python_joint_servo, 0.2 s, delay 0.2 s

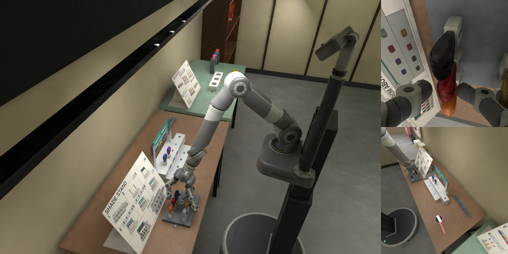R joints -24 43 11 116 -57 -16 -86, 513 400 946, 22 51 -83, -97 1 -25, 29, tips 0 -27 176, 30 119 162, 0 25 178, -30 125 157. Torso joints 884. Base. Camera 76 1270 2100, 31 -75 -58, -92 -40 3
arm.servo_j([-0.415, 0.754, 0.191, 2.028, -1.000, -0.277, -1.500])
arm.gripper.move(0.029)
arm.move_thumb(0.000, -0.027, 0.176)
arm.move_index(0.030, 0.119, 0.162)
arm.move_middle(0.000, 0.025, 0.178)
arm.move_ring(-0.030, 0.125, 0.157)
torso.move(0.884)
base.move(0.000, 0.000, 0.000)

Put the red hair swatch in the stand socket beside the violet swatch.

arm.servo_j([-0.416, 0.753, 0.191, 2.028, -1.000, -0.276, -1.500])
arm.gripper.move(0.020)
arm.move_thumb(0.000, -0.022, 0.176)
arm.move_index(0.030, 0.124, 0.156)
arm.move_middle(0.000, 0.021, 0.178)
arm.move_ring(-0.030, 0.126, 0.156)
